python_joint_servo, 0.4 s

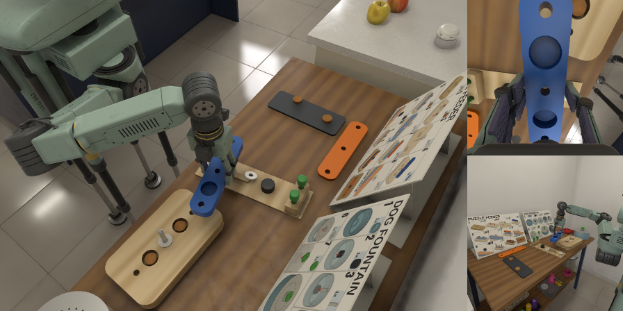R joints 72 110 -68 112 -63 101 -58, 625 -69 983, 1 0 -100, -96 -27 -1, 56. Torso joints 588. Base. Camera 993 -408 1689, -41 45 -80, 80 59 -8
arm.servo_j([1.249, 1.926, -1.190, 1.958, -1.094, 1.755, -1.016])
arm.gripper.move(0.056)
torso.move(0.588)
base.move(0.000, 0.000, 0.000)

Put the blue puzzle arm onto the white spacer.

arm.servo_j([1.451, 1.914, -1.185, 1.892, -1.110, 1.800, -1.035])
arm.gripper.move(0.046)
